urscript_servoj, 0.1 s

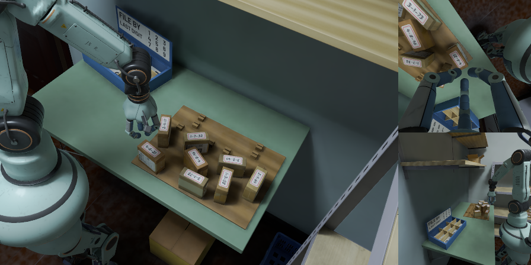R joints 48 -2 134 6 45 -162, 211 -227 214, 1 0 -100, -36 93 -1, 15, tips 0 -15 147, 14 8 147, -13 7 147. Torso joints 310. Base. Camera -302 -671 1047, 57 28 -78, 53 -85 8
servoj([0.8306, -0.0428, 2.3355, 0.0994, 0.7836, -2.8332])
rq_move(228)
set_thumb([0.000, -0.015, 0.147])
set_index([0.014, 0.008, 0.147])
set_middle([-0.013, 0.007, 0.147])
set_torso([0.310])
set_base([0.000, 0.000, 0.0000])

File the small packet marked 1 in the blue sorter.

servoj([0.8296, -0.0367, 2.3395, 0.1000, 0.7735, -2.8325])
rq_move(203)
set_thumb([0.000, -0.027, 0.147])
set_index([0.024, 0.014, 0.147])
set_middle([-0.023, 0.013, 0.147])
